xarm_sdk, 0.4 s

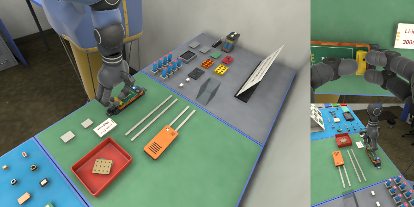R 510 -221 847, 0 -2 -100, 16 -99 1, 8, tips 0 -17 159, 15 13 161, -15 13 161. Camera 908 -416 1325, -47 47 -75, 64 76 8
arm.set_servo_cartesian([509.6, -221.3, 846.9, 179.2, 0.3, 9.1])
arm.set_gripper_position(46)
arm.move_thumb(0.0, -17.5, 159.2)
arm.move_index(15.2, 13.3, 160.6)
arm.move_middle(-15.2, 13.3, 160.8)

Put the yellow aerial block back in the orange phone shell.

arm.set_servo_cartesian([508.7, -221.6, 844.6, 178.0, -0.9, 9.1])
arm.set_gripper_position(0)
arm.move_thumb(0.0, -4.5, 152.2)
arm.move_index(15.2, 3.3, 155.6)
arm.move_middle(-15.2, 3.3, 155.8)
